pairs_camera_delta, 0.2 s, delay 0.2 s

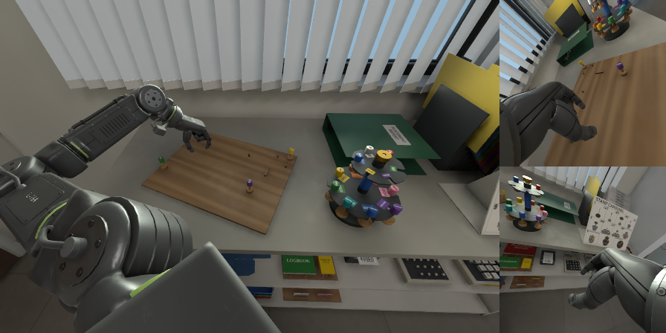R 477 295 201, -22 58 79, 56 -58 59, 26, tips 13 13 104, 13 66 106, 5 37 62, -8 34 56, -18 33 50. L -161 -62 662, 2 71 70, -92 28 -27, 22, tips 13 -15 105, 13 -64 105, 5 -36 62, -9 -34 55, -18 -33 50. Base. Head 49 45. Camera 554, 0 -71 -70

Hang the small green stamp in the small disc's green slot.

R: grip=-1 thumb thumb_x=+0 thumb_y=+0 thumb_z=+0 middle middle_x=+0 middle_y=+0 middle_z=+0 ring ring_x=+0 ring_y=+0 ring_z=+0 little little_x=+0 little_y=+0 little_z=+0 | L: position x=-115 y=+7 z=+36 rotation rx=-0.2 ry=-2.4 rz=-1.0 thumb thumb_x=+0 thumb_y=+1 thumb_z=+0 middle middle_x=+0 middle_y=+0 middle_z=+0 ring ring_x=+0 ring_y=+0 ring_z=+0 little little_x=+0 little_y=+0 little_z=+0 | base forward=+0 left=+0 turn_left=+0.0 | head pan=-0.1 tilt=+0.0
